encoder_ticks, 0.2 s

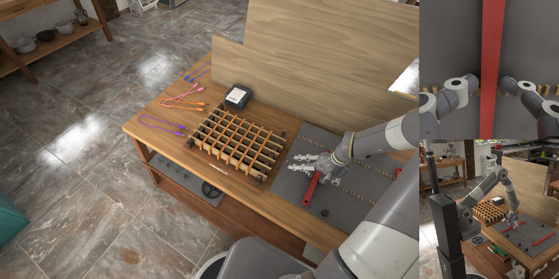R joints 14 46 11 107 -19 29 -87, 591 -32 35, 6 5 -100, 10 99 5, 28, tips 0 -26 175, 30 123 159, 0 25 178, -30 121 160. Torso joints 832. Base. Camera 4 192 872, 52 29 -81, 48 -88 0
2210,2570,2176,3271,1828,2375,1054,28,0,-26,175,30,123,159,0,25,178,-30,121,160,832,0,0,2048

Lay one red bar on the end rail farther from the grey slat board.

2209,2573,2176,3270,1829,2372,1055,22,0,-22,176,30,125,157,0,20,178,-30,125,156,832,0,0,2048
